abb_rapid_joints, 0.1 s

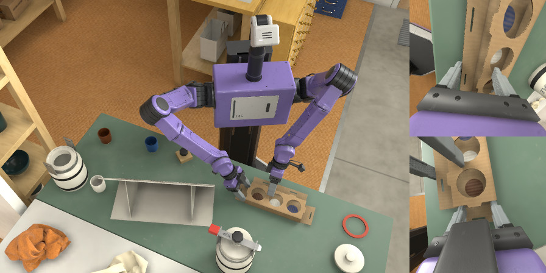R joints 133 35 33 131 -97 -16 34, 418 -55 19, 26 53 -81, 90 -44 0, 57. L joints 149 8 34 130 -72 -26 -14, 412 61 34, 32 -15 -94, 84 -41 35, 69. Torso joints 697. Base. Camera 1181 -272 1485, -59 3 -81, 6 100 0
T_ROB_R: MoveAbsJ [132.5,35.4,33.4,130.8,-96.8,-16.4,34.0], vmax, fine, tool0;
T_ROB_R: g_MoveTo 57.4;
T_ROB_L: MoveAbsJ [149.0,8.0,33.7,130.2,-72.0,-25.6,-13.5], vmax, fine, tool0;
T_ROB_L: g_MoveTo 69.1;
Set_torso [697.3];
Set_base [0.0,0.0,0.0];

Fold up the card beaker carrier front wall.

T_ROB_R: MoveAbsJ [130.8,34.6,33.5,129.8,-97.9,-16.8,35.0], vmax, fine, tool0;
T_ROB_R: g_MoveTo 58.0;
T_ROB_L: MoveAbsJ [145.1,11.2,36.6,125.9,-61.7,-33.8,-21.3], vmax, fine, tool0;
T_ROB_L: g_MoveTo 64.1;
Set_torso [696.2];
